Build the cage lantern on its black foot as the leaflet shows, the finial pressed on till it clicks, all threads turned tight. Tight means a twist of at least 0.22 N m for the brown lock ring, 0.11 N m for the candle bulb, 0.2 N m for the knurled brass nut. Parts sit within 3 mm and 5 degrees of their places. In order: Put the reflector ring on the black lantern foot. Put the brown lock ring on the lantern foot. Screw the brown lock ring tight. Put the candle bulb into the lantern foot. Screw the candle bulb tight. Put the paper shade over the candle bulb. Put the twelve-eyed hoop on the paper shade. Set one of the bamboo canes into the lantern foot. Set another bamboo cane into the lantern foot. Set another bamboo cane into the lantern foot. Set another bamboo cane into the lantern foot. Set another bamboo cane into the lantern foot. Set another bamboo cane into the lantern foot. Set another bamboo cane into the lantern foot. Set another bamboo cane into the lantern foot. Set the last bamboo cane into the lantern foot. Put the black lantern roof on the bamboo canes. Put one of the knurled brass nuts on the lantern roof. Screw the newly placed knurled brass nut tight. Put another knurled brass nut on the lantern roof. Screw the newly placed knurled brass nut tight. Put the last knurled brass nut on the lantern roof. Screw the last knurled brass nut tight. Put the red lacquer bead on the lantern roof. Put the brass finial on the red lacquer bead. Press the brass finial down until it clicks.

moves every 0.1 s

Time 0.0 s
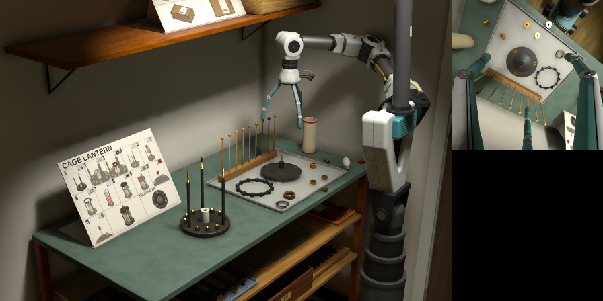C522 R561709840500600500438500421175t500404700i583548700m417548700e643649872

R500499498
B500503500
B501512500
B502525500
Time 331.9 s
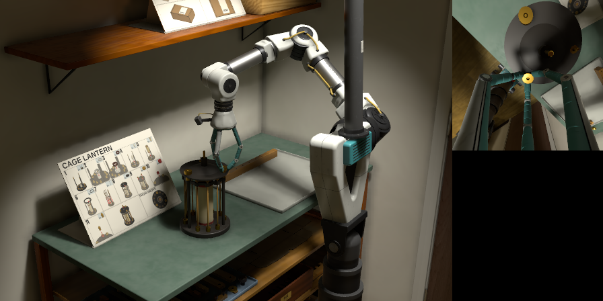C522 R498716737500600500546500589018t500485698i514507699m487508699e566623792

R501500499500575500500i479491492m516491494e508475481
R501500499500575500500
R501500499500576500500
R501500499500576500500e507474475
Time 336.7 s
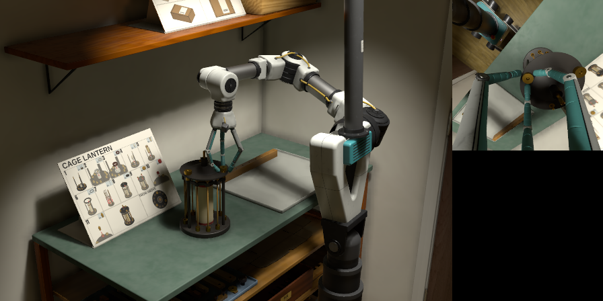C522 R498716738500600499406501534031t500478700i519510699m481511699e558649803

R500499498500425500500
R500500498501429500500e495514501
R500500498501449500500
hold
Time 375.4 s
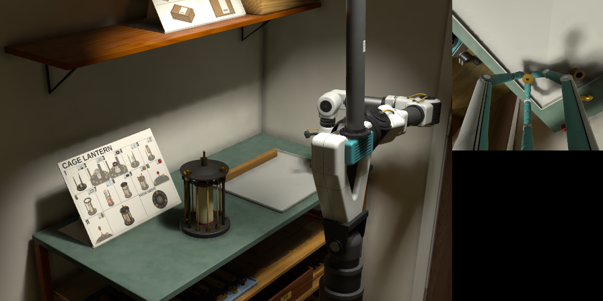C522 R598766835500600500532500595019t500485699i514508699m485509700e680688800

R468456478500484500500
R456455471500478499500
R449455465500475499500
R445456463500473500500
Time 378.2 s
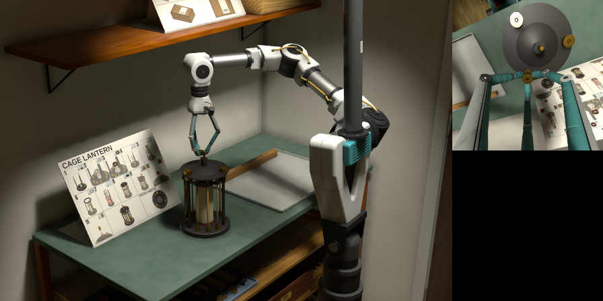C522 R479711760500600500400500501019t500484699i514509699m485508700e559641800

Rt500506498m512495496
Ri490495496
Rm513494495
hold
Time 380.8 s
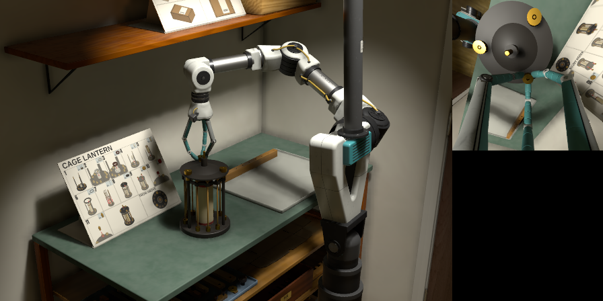C522 R479715760500600500436500577018t500486699i514508699m487509699e559639799

R501499500500575500500
R501499500500576500500e502484492
R501499499500576500500
R501499499500576500500i479494493m519487492
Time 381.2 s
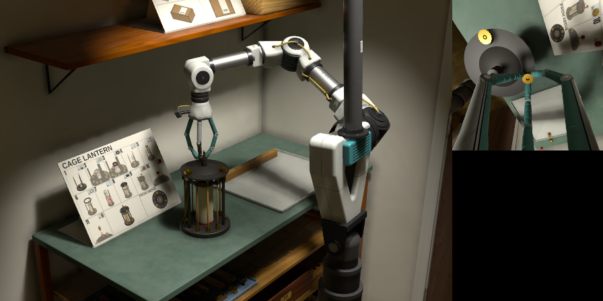C522 R479716760500600500516500599018t500485699i514507699m487508699e560634796

R501499499500576500500e502484490
R502499499500576499500
R502499499500576499500e502481487
R502499498500576500500
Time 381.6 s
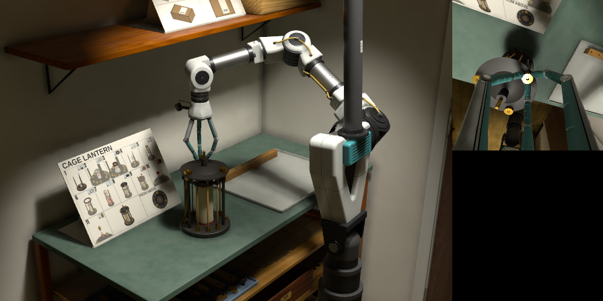C522 R479716760500600499585500552018t500485699i514507699m486508699e561628793

R502499498500575500500
R501499498500575500500e501490492
R501499498500575500500e499494494
R501500498500576499500e498499497
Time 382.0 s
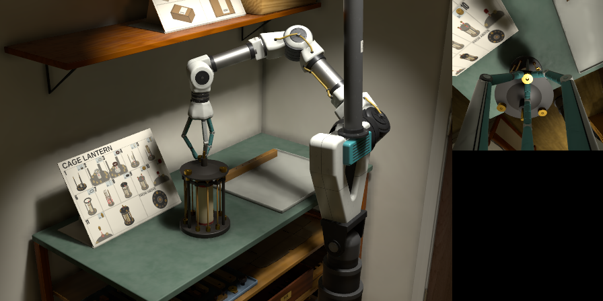C522 R479716760500600499595500470018t500485699i513507699m486508699e562623790

R501499498500576500500e498501499
R501500498500576500500e498501499
R500499498500576500500e498502500
R500499498500576500500e498503501
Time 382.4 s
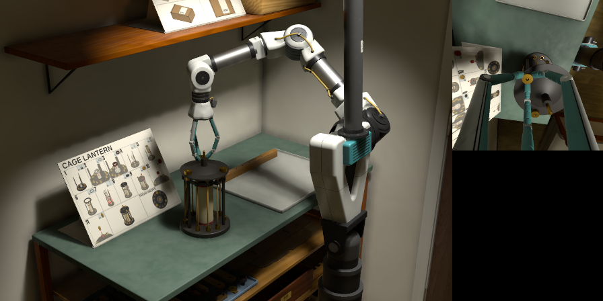C522 R479716760499600500540500408018t500485699i513508699m485508699e562623789

R500500498500576500500e498503501
R500500498500576500500e498504502
R500500498500576500500
R500500498500575500500
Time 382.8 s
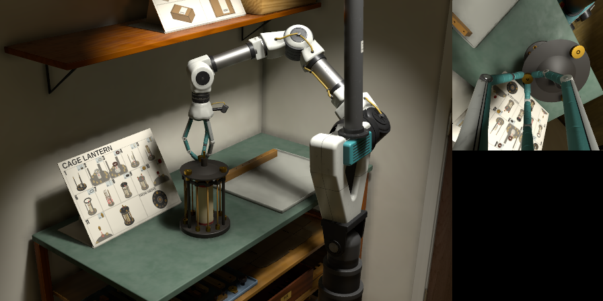C522 R479716760499600500457500410018t500485699i513508699m486508699e562623789

R500499499500571500500
R500499499500552500500
hold
R500500499500511500500
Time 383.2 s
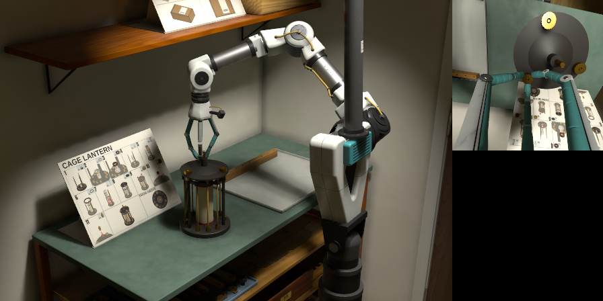C522 R479716760500600500412500452018t500485699i513508699m486508699e562619785

hold
hold
hold
R500499499500493500500t500506498i490497497m510494497
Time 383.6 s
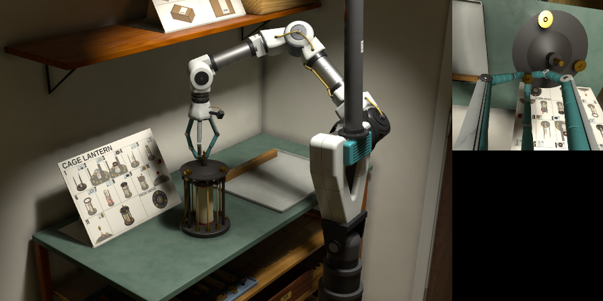C522 R479716760500600500410500456018t500485699i513508699m486508699e562619785

R500499499500484500500t500501500i500500501m500500501
R500500499500465500500t500499500i501500500m499500500
R500500499500447500500t500498500i501500500m499501500
R500500499500433500500t500498500i502500499m499501499
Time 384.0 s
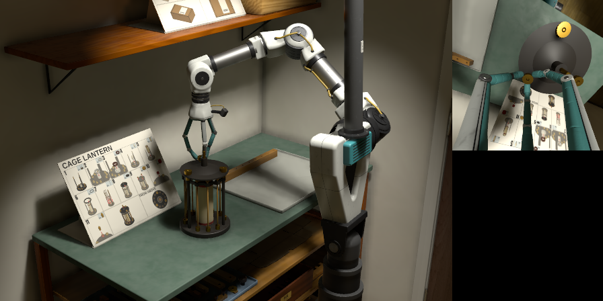C522 R479716760500600500428500430022t500483699i515509700m483508700e562622788

R500499499500428500500t500498500i502501500m499502500
R501499499500426500500t500497500i503501500m498502500
R500499498500426500500i502501500
R500499498500425500500t500498500i502501500
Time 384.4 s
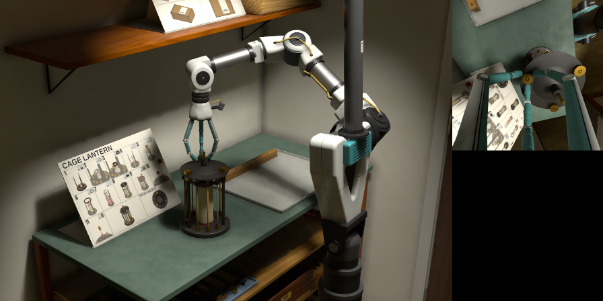C522 R479716760500600499513499401029t500480699i518510699m481511700e561629793

R500499498501425500500e497517510
R501499498501425500500t500499500
R500499498500426500500
R500499499500426500500
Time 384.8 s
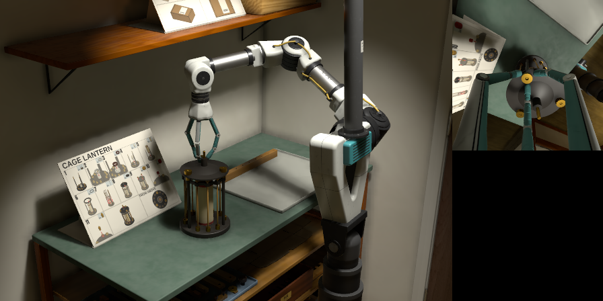C522 R479716760500600500577500436030t500478699i518511699m481511700e560634796

R500499499500426500500e498517509
R500499499500425501500
R501499498500425500500
R501499498500425500500
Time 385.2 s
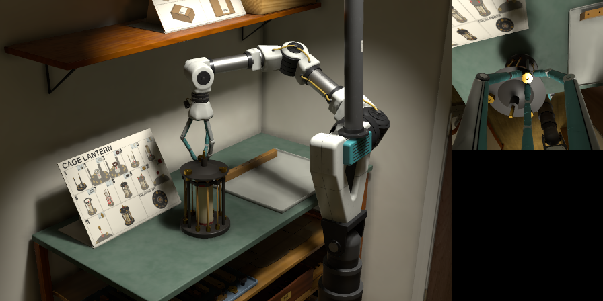C522 R479716760500600500597500525030t500478699i518511699m481511700e559640799

R500499499500426500500e497514505
R500499499500426500500
R500498498500426500500
R500499498500425500500
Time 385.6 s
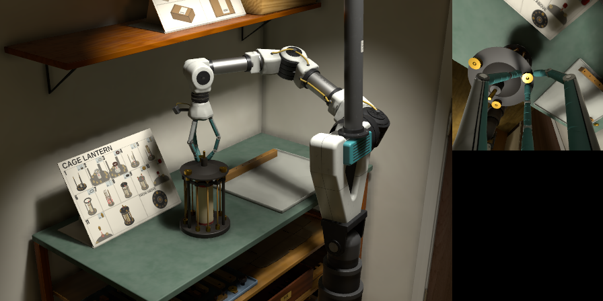C522 R479716760500600500555500584030t500478699i518511699m481511700e558644800

R500499498500425500500e499511504
R500499499500425500500
R501499498500425500500
R500499498500425500500
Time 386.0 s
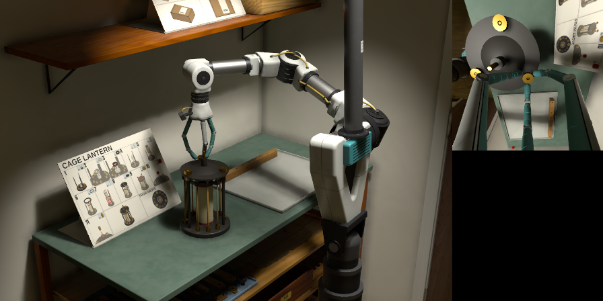C522 R479716760501600500463500593030t500478699i518511699m481511700e557647801

R500499499500426500500
R500499499500426500500e499512504
R501499499500426500500
R501499498500425500500
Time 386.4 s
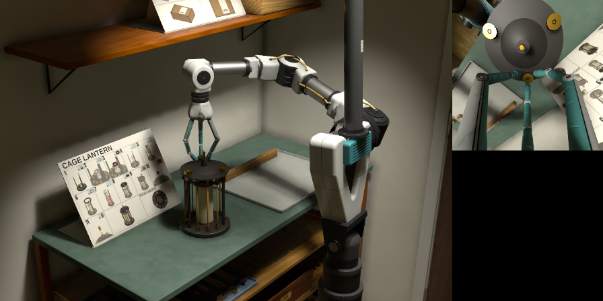C522 R479716760500600500406500535030t500478699i518511699m481511700e557651802

R500500498500429500500e499508503
R500499498500449500500
R500499498500471500500
hold
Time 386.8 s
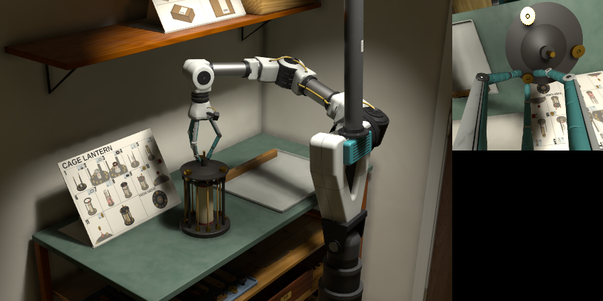C522 R479716760500600500402500482030t500478699i518511699m481511700e556653803

hold
hold
hold
R501499499500505500500t500505500i496498500m505497500
R500499499500510500500
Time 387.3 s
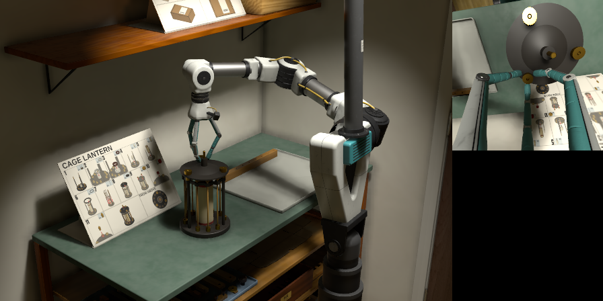C522 R479716760500600500402500479030t500479699i518511699m481511700e556653803

R500499499501519500500t500505500i496498500m505497500
R500499498501529500500t500505500i496497500m501500499
R501499498500546500500t500501500i500499500
R501499498500561500500t500505498i492497497m508495497
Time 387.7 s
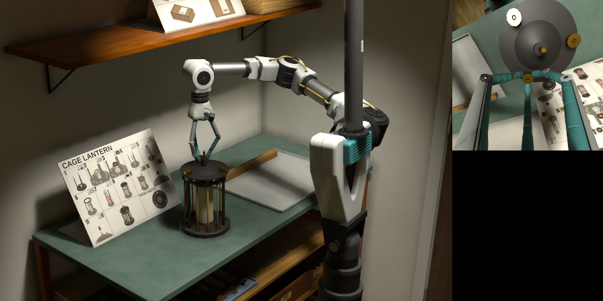C522 R479716760500600500400500503021t500484700i515508700m485509700e556652803

R500499499500572500500t500510496i486493494m515490495e503491499
R500499499500576500500t500510496i485494494
R500499499500578500500i485496495
R500499499500578500500t500510497i484497495
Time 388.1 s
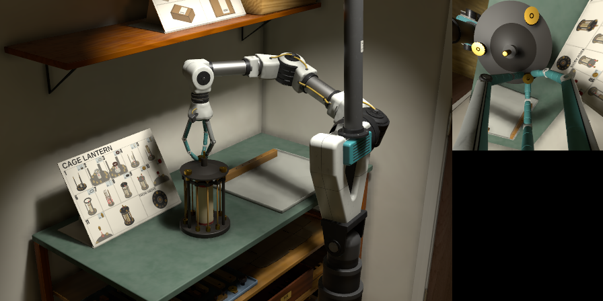C522 R479716760500600500431500573018t500485699i515506699m487508699e557649802

R500499499500579500500t500509497i484497495e504488498
R500499499501578500500t500511497i482497495m514490495
R501499499501578500500t500513496i481495494m516489494
R501499499500578500500t500514495i479494492m518488492
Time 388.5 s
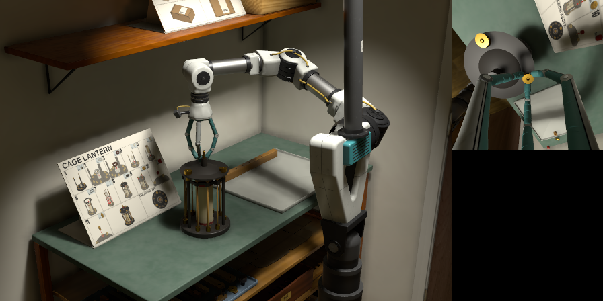C522 R479716760500600500524500597018t500485699i515506699m486508699e558645801

R501499500500579500500m518487492
R502499500500579500500i479495492e503489497
R502499499500579500500i479495493
R502498499500578500500
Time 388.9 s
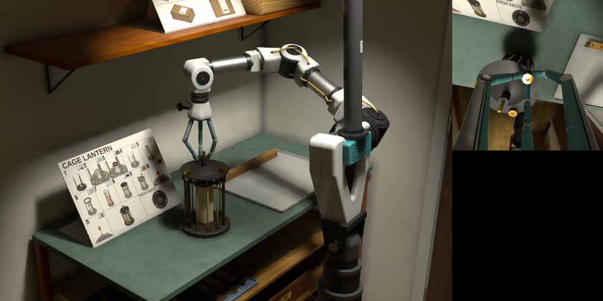C522 R479716760500600500590500543018t500485699i514506699m486507699e559641800

R502499499500578500500e502484493
R502499498500578500500
R502498498500578500500i480496493m519489492
R501498498500579500500
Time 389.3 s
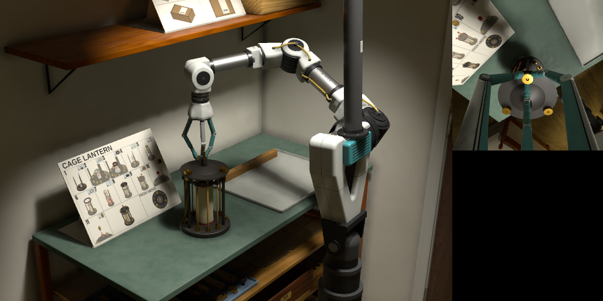C522 R479716760499600500590500457018t500485699i513507699m485507699e560636798

R501499498500578499500
R501499497500578499500e501482488
R501499497500578500500
R501498497500578500500t500512496i483495494m519491493
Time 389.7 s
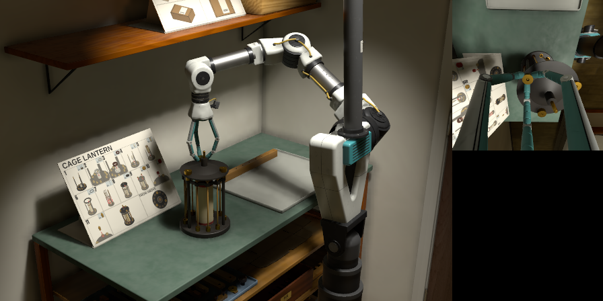C522 R479716760500600500524500403018t500485698i513508699m485507699e561630794

R501498497500578500500t500514495i482494493m521490492
R500498498500579500500
R500498498500579500500
R500498498500575500500t500513496e501481483
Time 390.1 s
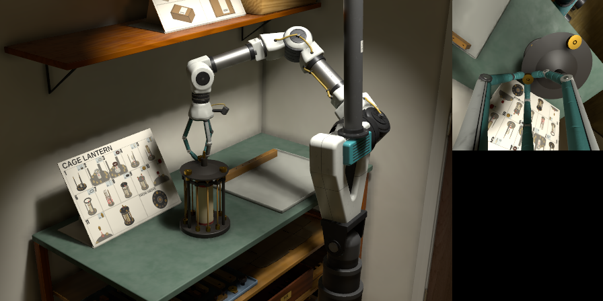C522 R479716760500600500440500420018t500486698i513508699m485508699e562624790

R500499498500554500500t500511496i482495494m518490493
Rt500508498i486497496m514492495
R500498498500511500500
Rm515491495
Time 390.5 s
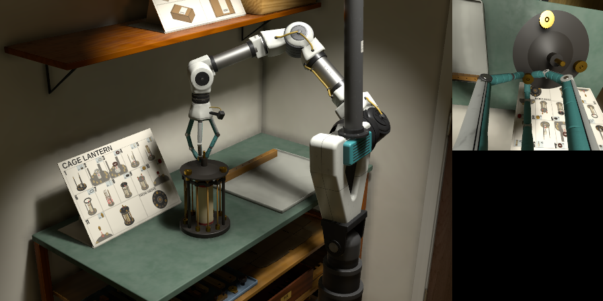C522 R479716760500600500410500455018t500485698i514508699m485508699e562620786

hold
hold
R500499499500493500500t500504499i493498498m508496498
R500499499500484500500t500501500i501500500m501500500
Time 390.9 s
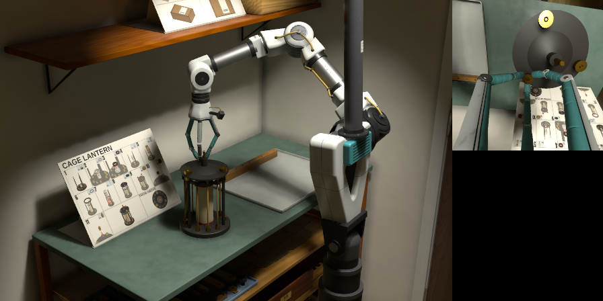C522 R479716760500600500411500455019t500485699i514508699m485508700e562620786

R500499499500464500500t500499500m500501500
R500499499500446500500t500499500i501501500m499501500
R500499498500433500500t500498500i502501500m499502500
R500499498500428500500t500497500m498502500
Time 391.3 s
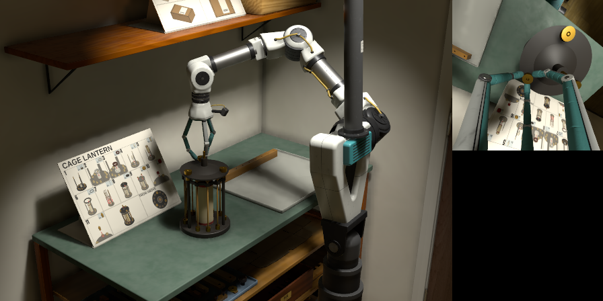C522 R479716760500600500436499423023t500483699i515509699m483508700e562624790

R500499498501426500500i502501500
R500499499501426500500t500498500i502501500e497518512
R500499499501426500500t500498500m499501499
R501499499500426500500
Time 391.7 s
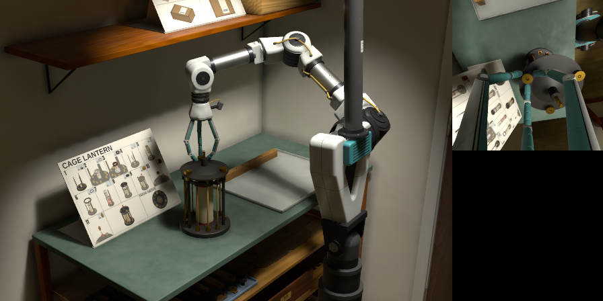C522 R479716760500600500524500403029t500479699i518511699m481510700e561630794

R501499498500425500500m500501500
R500499499500425500500
R500499499500425500500e497517508
R500499498500426500500i501500500
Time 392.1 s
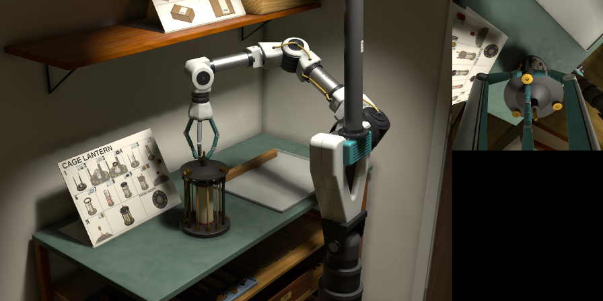C522 R479716760500600500589500453030t500479699i518511699m481511700e560636798

R500499498500426500500
R500499499500426501500
R500499499500425501500e497515506
R501499499500425500500
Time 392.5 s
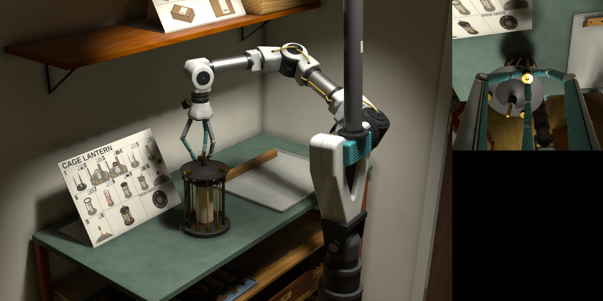C522 R479716760500600499597500525030t500479699i519511699m481511700e559641800

R501499498501425500500
R500499498500426500500
R500499498500426500500e498512504
R500499498500426500500
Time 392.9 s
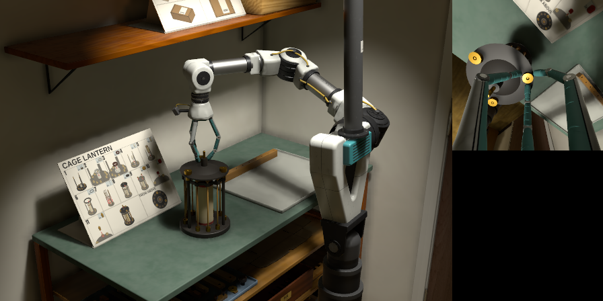C522 R479716760500600500536500593031t500479699i519511699m481511700e558646801

R500499498500425500500
R500499498500425500500
R500499499500425500500
R501499499500425500500e500510504
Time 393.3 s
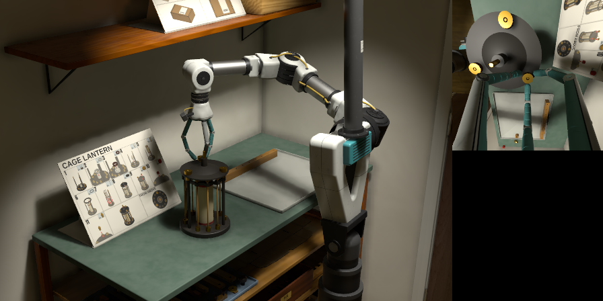C522 R479716760500600500464500593031t500479699i519511699m481511700e557649802

R501499498500425500500
R501499498500426500500
R500499498500426500500
R500499499500430500500
